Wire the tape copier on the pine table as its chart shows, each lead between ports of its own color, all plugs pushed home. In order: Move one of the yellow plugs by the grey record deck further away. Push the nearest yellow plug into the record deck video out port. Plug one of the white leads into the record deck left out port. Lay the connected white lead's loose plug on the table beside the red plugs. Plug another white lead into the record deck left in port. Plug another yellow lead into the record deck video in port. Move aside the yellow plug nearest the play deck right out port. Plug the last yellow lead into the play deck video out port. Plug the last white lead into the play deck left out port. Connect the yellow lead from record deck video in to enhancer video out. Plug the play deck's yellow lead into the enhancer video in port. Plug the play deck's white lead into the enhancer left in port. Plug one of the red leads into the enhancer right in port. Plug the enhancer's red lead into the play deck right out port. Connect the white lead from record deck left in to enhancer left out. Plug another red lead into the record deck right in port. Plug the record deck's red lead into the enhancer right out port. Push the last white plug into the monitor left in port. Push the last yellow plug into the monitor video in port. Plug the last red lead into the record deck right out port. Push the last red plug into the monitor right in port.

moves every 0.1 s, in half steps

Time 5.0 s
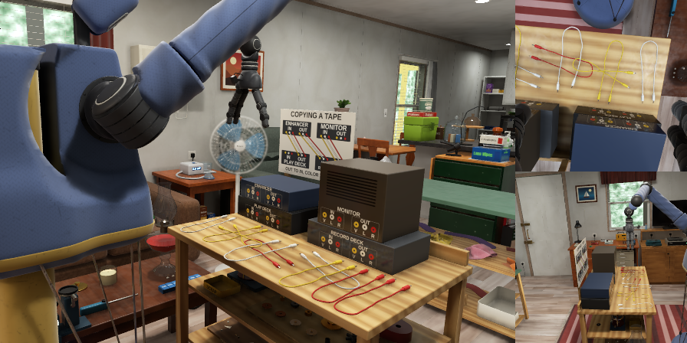C510 R492517615500600500433500574152t500408677i515590678m485590678e525411511

R496500501
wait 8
R499502497t500501500i500499500m500499500
R511502493t500509500i500491500m500491500
R526502489t500512500i500488500m500488500
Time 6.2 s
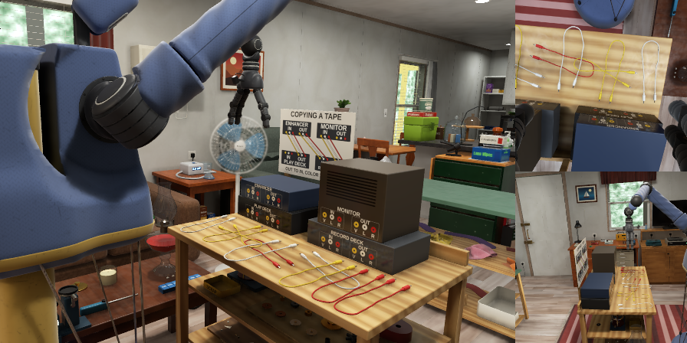C510 R494517615500600500433500574152t500412677i515587679m485587679e526412510

R545500483t500511499i500489499m500489499e492480466
R558500476t500508499i500490499m500490499e486472458
R559498472t500506500i500489500m500489500e498486458
R558502474t500506500i500488500m500488500e511502466
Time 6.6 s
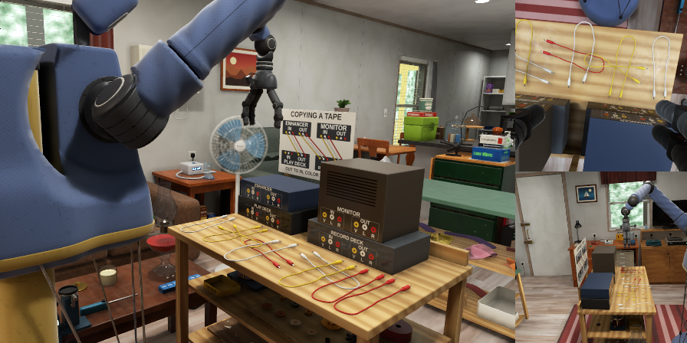C510 R507517609499600500433500574122t500425677i515569678m485569678e526409502

R546502481t500506500i500488500m500488500
R531502489t500507500i500488500m500488500
R512500495t500508500i500488500m500488500
Rt500509500i500488500m500488500
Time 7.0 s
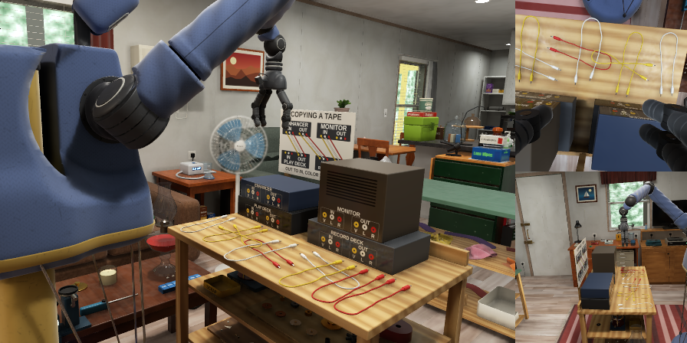C510 R513517607499600500433500574101t500433677i515556678m485556678e528410498

Rt500509500i500488496m500488496
Rt500509500i500488491m500488491
Rt500510500i500487484m500487484
Rt500510500i500488487m500488487
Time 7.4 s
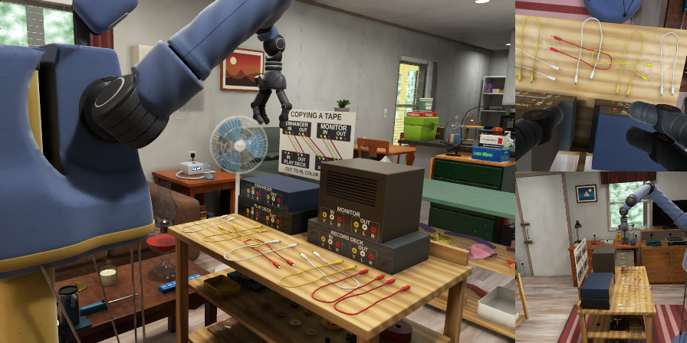C510 R513517607500600500433500574068t500446677i515536665m485536665e527410498

R496502501t500511494i500489492m500489492
Rt500512488i500490497m500490497
Rt500512484i500494499m500494499
Rt500512488i500494500m500494500
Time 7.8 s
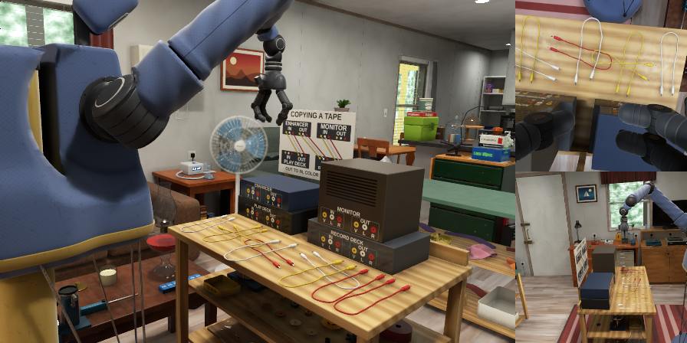C510 R513517607500600500433500574041t500463662i515526660m485526660e527410498

Rt500509494i500495500m500495500
Rt500507498
Rt500505500
R496498501t500505500
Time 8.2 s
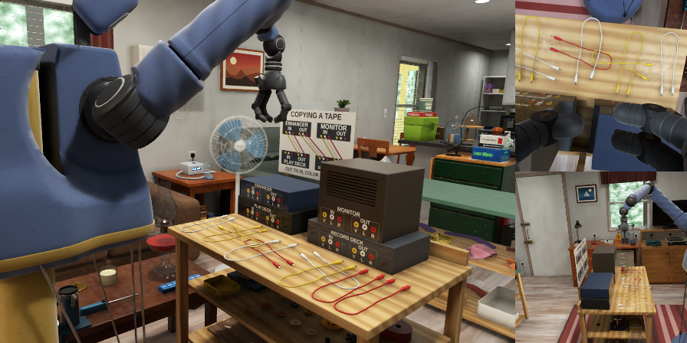C510 R513517607500600500433500574027t500472659i515522660m485522660e527410498

R496488501e498484499
R496472501t500505498i500497498m500497498e498468499
R496458501t500501499i500499499m500499499e501458498
R496452499t500503499i500497499m500497499e499454497
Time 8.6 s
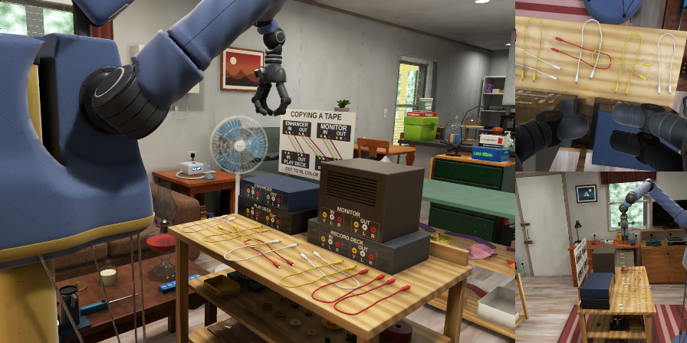C510 R513510607500600500433500574022t500476658i515520659m485520659e527404498

R496448499t500501501i500501501m500501501e497452497
R496450501t500502500i500499500m500499500e498454499
R496458501t500500501i500502501m500502501e500456500
R496458501e500456500
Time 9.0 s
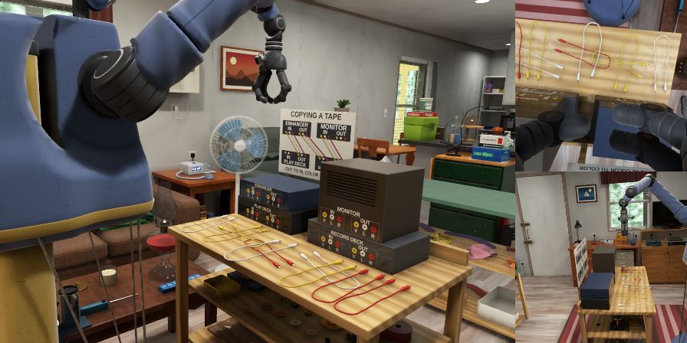C510 R513500607500600500433500574021t500477658i515520660m485520660e527394498

R498458499e500458500
R496458499e500458500
R496460501e500458500
R496462501e500458500
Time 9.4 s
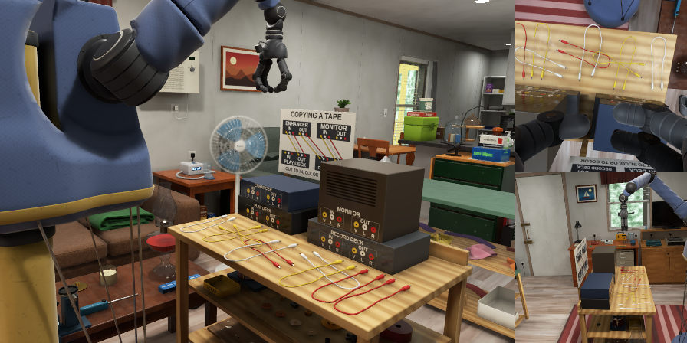C510 R513490607500600500433500574022t500477659i515521660m485521660e527385498

R496462501e500458500
R496468501e504462501
R496480501e504472501
hold
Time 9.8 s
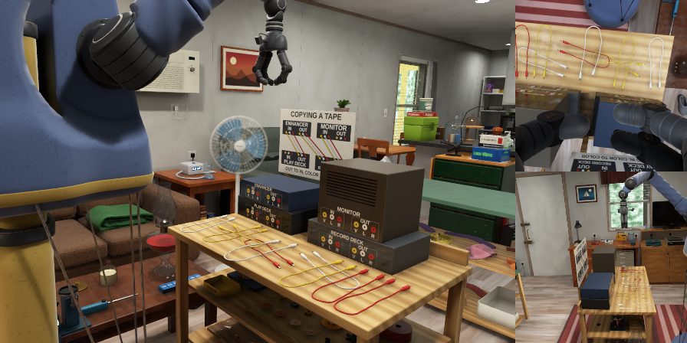C510 R513485607500600500433500574022t500477659i515521660m485521660e527377498

hold
hold
hold
hold
B497500503
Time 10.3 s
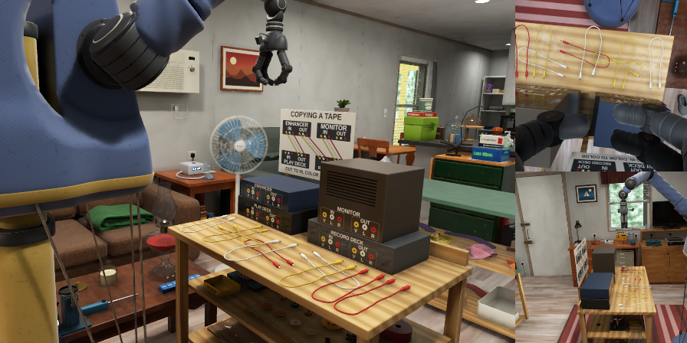C510 R513485607500600500433500574022t500477659i515521660m485521660e527377498

B486501515
B471502532
B460502544
R485494495 B457502547
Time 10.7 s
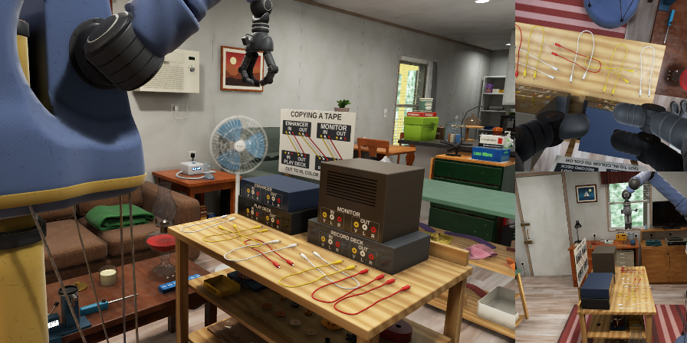C510 R496485611499600499427500569022t500477659i515521660m485521660e519377503

B463503541
B477502525
hold
hold
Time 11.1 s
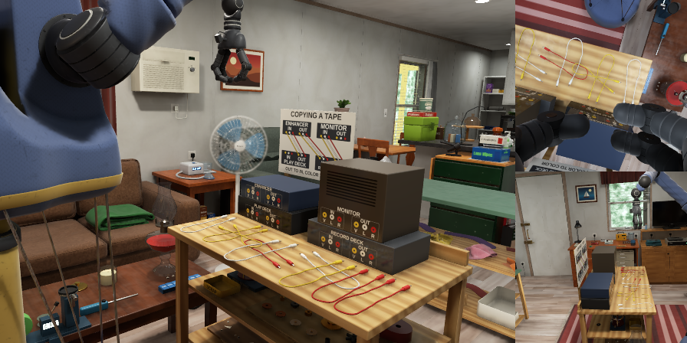C510 R478484613501600500422501563022t500477659i515521660m485521660e511377509

hold
hold
hold
hold
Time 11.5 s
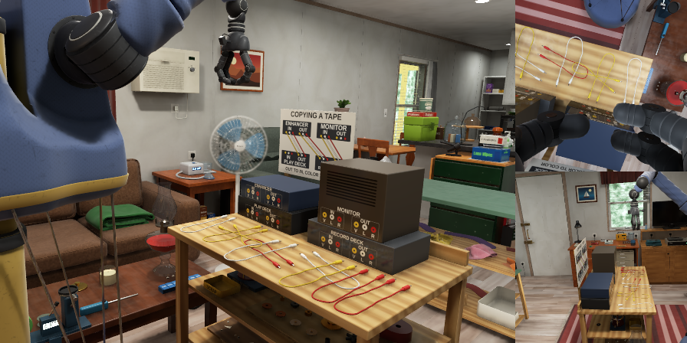C510 R480485614500600499422500563022t500477659i515521660m485521660e511377509

hold
hold
hold
hold
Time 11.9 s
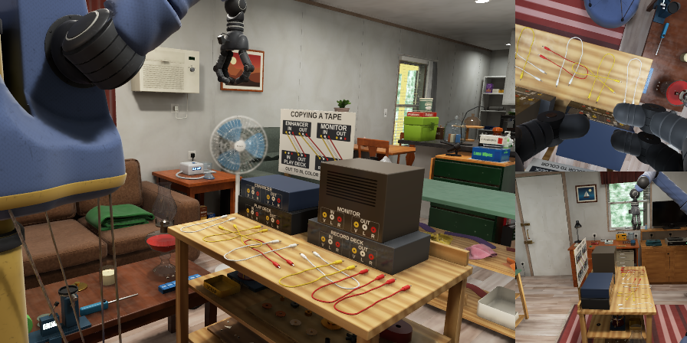C510 R479485614500600499422500563022t500477659i515521660m485521660e511377509

R499520496
R505542491500498500500
R517570486
R526588485500496500500e537540501
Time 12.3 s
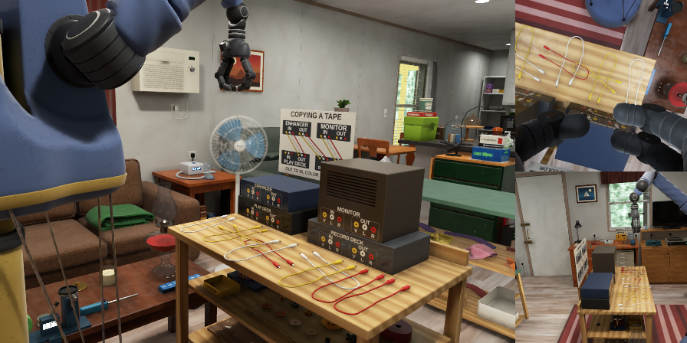C510 R481493612500600499421500562022t500477659i515521660m485521660e515382509

R528598484e538542499
R526598483502496501500e540546500
R530596478502492501500e544548495
R537592474502488501500e541548488
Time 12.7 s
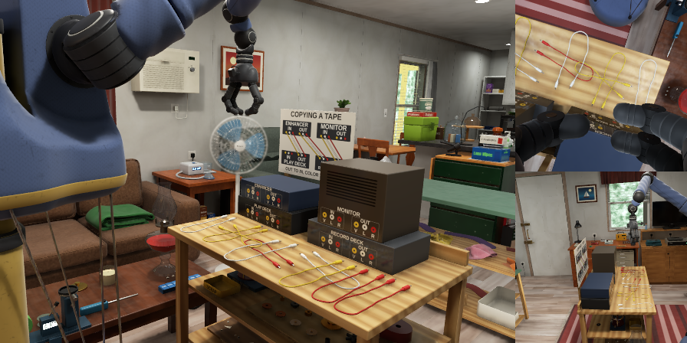C510 R489514609499600499419499559022t500477659i515521660m485521660e523391510

R545588470502486501500e541548481
R549586469502484501500e554566473
R552584468502482501500e562582469
R554586467502480501500e556580467
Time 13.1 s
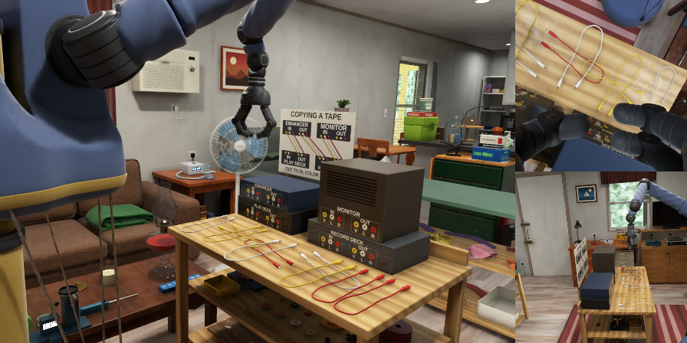C510 R499533602498600500413498548022t500477659i515521660m485521660e534406505

R554584468502480501500e557588465
R552584468502482501500
R552584468502482501500e545582462
R552582468502482501500e542582460
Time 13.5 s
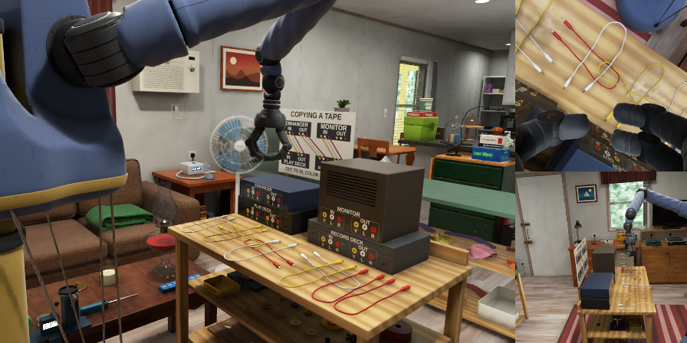C510 R512551595496600501406496535022t500477659i515521660m485521660e545423498

R552584468502482501500
R554584468502480501500
R554582468502480501500e528578463
R552582468502482501500e526580462
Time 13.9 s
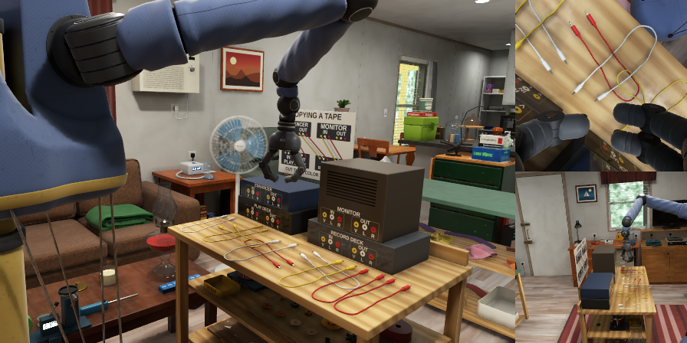C510 R524569589494600501402494521022t500477659i515521660m485521660e552439491

R554584467502482501500e518560468
R554584468502482501500e516560469
R552582468500482500500e516572467
R552584466500482500500e513562473
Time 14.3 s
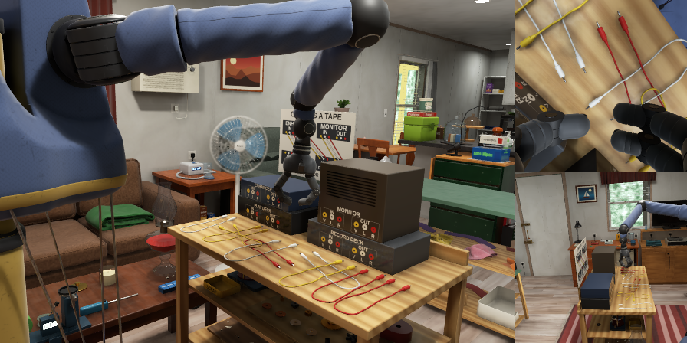C510 R536587582492600500401492507022t500477659i515521660m485521660e555454485

R554582467502482501500e508546481
R556580469502482501500e508550475
R556574467502482501500e507564471
R557564465500484500500e506552473
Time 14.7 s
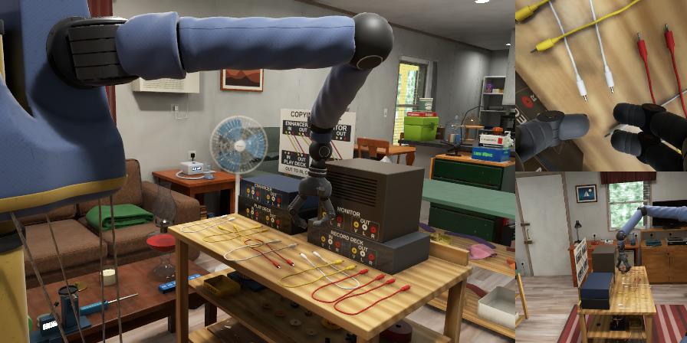C510 R548604575490600499401490493022t500477659i515521660m485521660e557466480

R549542471501488498500e503524482
R531526480501492498500e502506492
R519514491500496500500
hold
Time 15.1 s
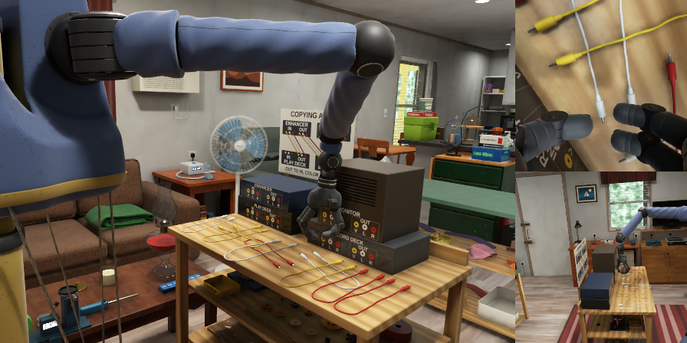C510 R555610570492600499401492486018t500481658i515521660m485521660e558469478

R510506501t500495501
Rt500494501
R508506500
R506512500498496506500t500493501
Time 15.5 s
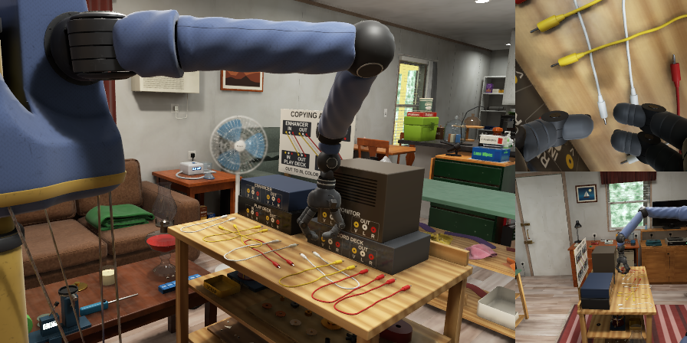C510 R555611570495600500401495486018t500481658i515521660m485521660e558469477

R504520499498492506500t500492501
R504532499497486503500
R502540501497484503500t500494500
R501536503496484505500
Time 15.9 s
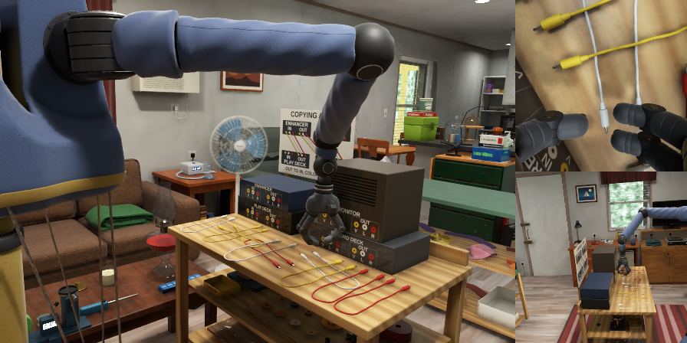C510 R555616569500600501402500479024t500475659i515521660m485521660e558471477

R501526504496488505500t500497500
R500514506496492507500t500498500
Rt500500501
hold
